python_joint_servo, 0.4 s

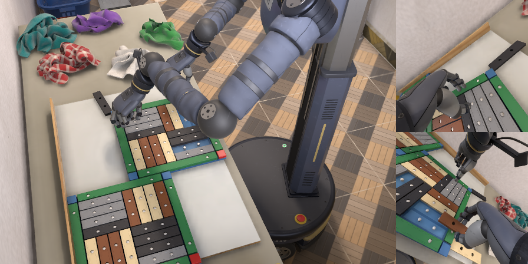R joints 21 19 -64 116 0 -86 52, 387 11 815, -4 -1 -100, 96 28 -4, 23, tips 15 28 124, 23 66 125, 6 65 126, -10 42 56, -22 42 51. L joints 50 34 -76 97 24 -81 86, 544 148 810, -8 -3 -100, -93 -35 9, 36, tips 15 -21 124, 24 -73 126, 6 -73 126, -10 -40 66, -22 -39 60. Torso joints 734. Base. Camera 363 1127 1810, -2 -68 -74, -100 3 0
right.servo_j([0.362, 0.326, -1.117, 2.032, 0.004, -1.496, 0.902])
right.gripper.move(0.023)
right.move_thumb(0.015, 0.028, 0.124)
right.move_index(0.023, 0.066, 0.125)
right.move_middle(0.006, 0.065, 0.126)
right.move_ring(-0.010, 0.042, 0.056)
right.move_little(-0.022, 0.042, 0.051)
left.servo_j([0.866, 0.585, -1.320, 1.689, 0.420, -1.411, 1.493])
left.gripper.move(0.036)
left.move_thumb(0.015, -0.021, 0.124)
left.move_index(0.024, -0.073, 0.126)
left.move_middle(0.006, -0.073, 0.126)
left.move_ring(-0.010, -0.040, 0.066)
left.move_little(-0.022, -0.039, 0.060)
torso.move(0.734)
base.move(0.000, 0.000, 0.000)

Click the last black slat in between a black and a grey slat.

right.servo_j([0.348, 0.215, -1.181, 1.987, -0.077, -1.562, 0.942])
right.gripper.move(0.008)
right.move_thumb(0.016, 0.046, 0.118)
right.move_index(0.023, 0.059, 0.123)
right.move_middle(0.005, 0.055, 0.121)
right.move_ring(-0.011, 0.043, 0.056)
right.move_little(-0.021, 0.041, 0.052)
left.servo_j([0.946, 0.274, -1.324, 1.322, 0.384, -1.408, 1.499])
torso.move(0.735)
